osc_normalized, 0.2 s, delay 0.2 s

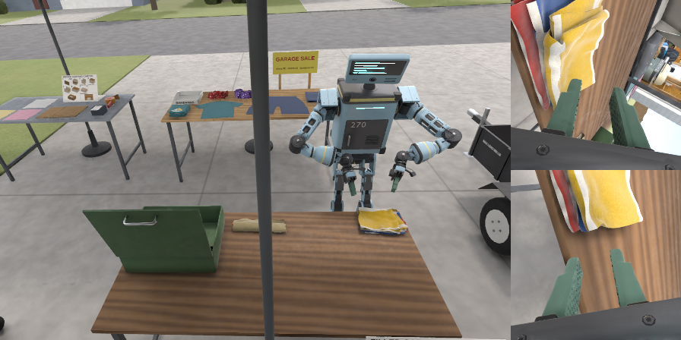R 465 -130 103, 74 15 -66, 67 0 75, 30. L 486 87 150, 79 -36 -50, 50 -11 86, 30. Base. Camera 1922 -594 1265, -83 -6 -56, -4 100 -5

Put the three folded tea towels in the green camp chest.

[0.000, 0.000, 0.000, 0.000, 0.000, 0.000, 0.45, -0.052, 0.075, -0.091, 0.039, 0.085, 0.115, 0.45, 0.000, 0.000, 0.000]
